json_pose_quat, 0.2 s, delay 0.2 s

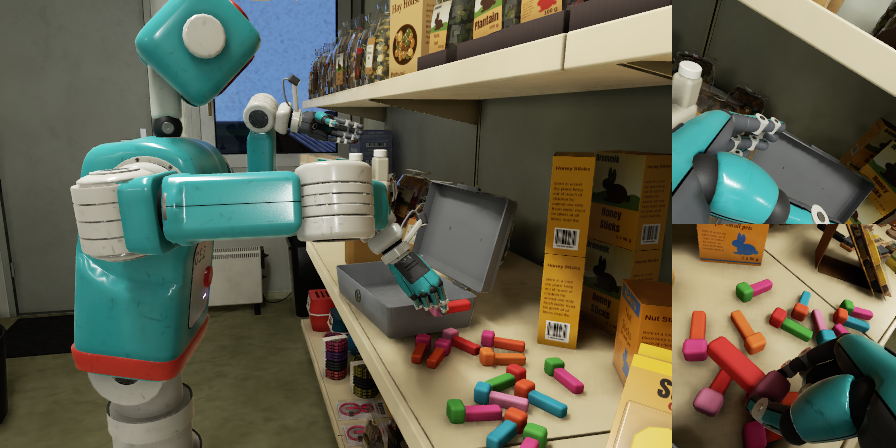R 418 34 75, 38 35 -86, 47 -87 -15, 9, tips 14 18 82, 9 45 83, 4 30 42, -7 29 37, -14 28 34. L 291 277 324, 80 -57 -19, -56 -82 10, 63, tips 10 8 81, 14 -69 82, 3 -70 83, -8 -70 80, -19 -69 68. Camera 282 -655 340, -1 98 -21, 100 1 0
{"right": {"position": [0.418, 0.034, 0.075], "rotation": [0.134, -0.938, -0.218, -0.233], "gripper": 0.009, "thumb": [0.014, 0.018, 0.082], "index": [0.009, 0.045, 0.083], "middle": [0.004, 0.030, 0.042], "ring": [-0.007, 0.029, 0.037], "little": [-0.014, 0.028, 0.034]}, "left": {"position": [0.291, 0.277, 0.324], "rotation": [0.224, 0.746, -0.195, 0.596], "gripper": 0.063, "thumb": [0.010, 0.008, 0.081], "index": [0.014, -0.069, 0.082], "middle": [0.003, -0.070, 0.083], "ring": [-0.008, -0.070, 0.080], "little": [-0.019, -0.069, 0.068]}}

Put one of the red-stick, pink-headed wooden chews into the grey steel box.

{"right": {"position": [0.402, 0.118, 0.091], "rotation": [0.166, -0.892, -0.363, -0.211], "gripper": 0.000, "thumb": [0.011, 0.035, 0.076], "index": [0.013, 0.026, 0.076], "ring": [-0.007, 0.028, 0.037]}, "left": {"rotation": [0.224, 0.746, -0.195, 0.597]}}
